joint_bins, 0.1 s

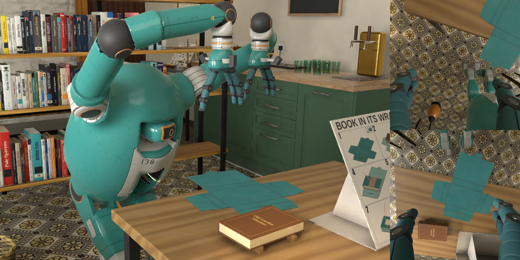R joints 150 51 -82 92 124 -98 -14, 439 -29 1086, 0 0 -100, 0 100 0, 126, tips 0 -75 146, 12 74 147, -12 74 147. L joints 158 102 -90 126 -52 106 -30, 331 288 1065, 0 0 -100, 0 -100 0, 126, tips 0 75 145, 12 -74 147, -12 -74 147. Torso joints 366. Base. Camera 1266 -992 1308, -67 70 -23, 72 70 1

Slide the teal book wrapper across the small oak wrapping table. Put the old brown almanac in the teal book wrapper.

124 130 123 124 123 131 139 255 128 128 128 128 128 128 128 128 128 123 117 126 128 124 116 166 255 128 128 128 128 128 128 128 128 128 128 128 128 128
